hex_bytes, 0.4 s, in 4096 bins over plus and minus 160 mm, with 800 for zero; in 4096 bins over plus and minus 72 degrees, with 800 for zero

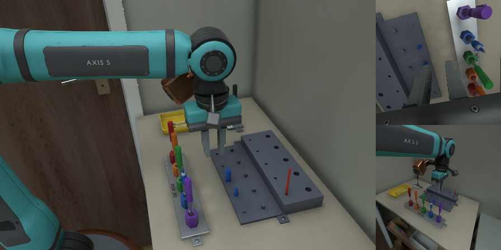R 25 425 529, 0 100 0, -98 0 -20, 22. Camera 597, -4 56 83, 100 8 0

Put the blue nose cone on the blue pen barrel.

7FF683BA3800800800CDC
